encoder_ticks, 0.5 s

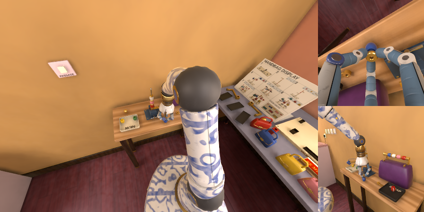R joints -30 22 -19 115 11 43 -42, 456 100 51, 1 1 -100, 68 73 2, 16, tips 0 -15 146, 15 9 146, -13 8 146. Torso joints 453. Camera 18 150 675, 66 -1 -76, -1 -100 0
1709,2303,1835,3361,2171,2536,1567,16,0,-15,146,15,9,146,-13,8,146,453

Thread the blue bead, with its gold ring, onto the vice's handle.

1717,2320,1842,3366,2180,2515,1558,1,0,-4,140,0,-1,138,3,-2,137,453
